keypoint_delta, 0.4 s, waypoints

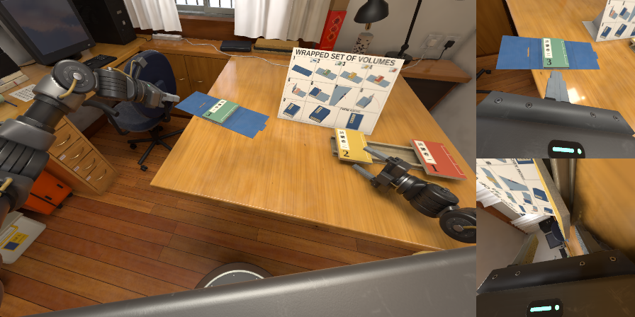R 451 491 395, -49 15 86, -5 98 -20, 73. L -237 367 589, 58 56 59, 72 0 -70, 0. Base. Camera 543, 0 78 63, 100 0 0

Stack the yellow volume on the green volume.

R506498524500503500499502497 L501500500 B500500500
